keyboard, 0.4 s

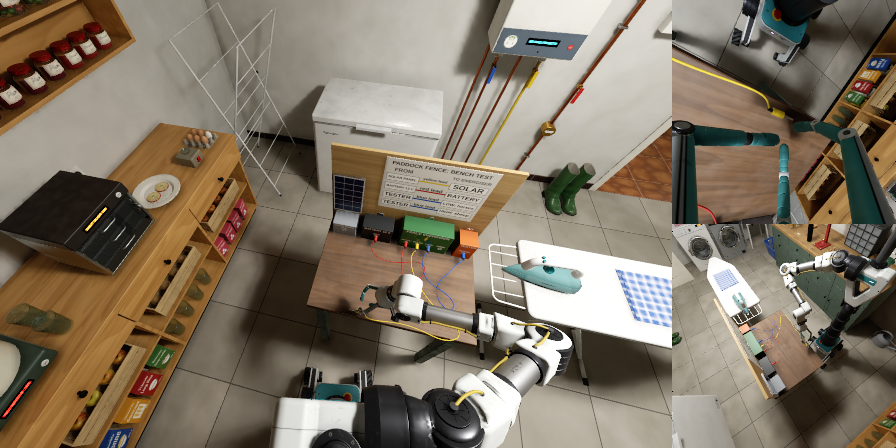R 110 1118 352, -43 90 10, -88 -44 19, 26, tips 0 -13 167, 19 11 200, -19 11 199. Base. Camera 2001, 0 83 56, 100 0 0

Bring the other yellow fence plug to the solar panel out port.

> a1 s2
